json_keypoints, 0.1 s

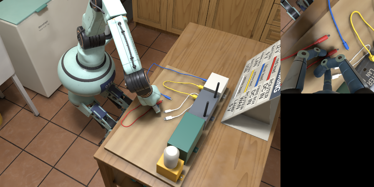R 421 -159 888, 8 40 -91, 94 28 20, 16, tips 0 -11 139, -17 -10 95, -14 10 139. Base. Camera 767 -814 1825, -35 55 -76, 86 51 -3
{"arm": {"points": [412.0, -207.2, 997.6, 404.1, -163.8, 884.5, 438.1, -153.9, 891.8], "thumb": [0.0, -11.0, 139.3], "index": [-17.4, -10.2, 95.1], "middle": [-13.8, 9.8, 139.3]}, "base": [0.0, 0.0, 0.000]}

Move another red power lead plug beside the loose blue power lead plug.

{"arm": {"points": [412.0, -207.3, 997.0, 403.5, -164.0, 883.9, 438.5, -153.8, 891.3], "thumb": [0.0, -18.0, 139.3], "index": [-17.2, -9.8, 95.7], "middle": [-11.8, 1.8, 140.3]}}
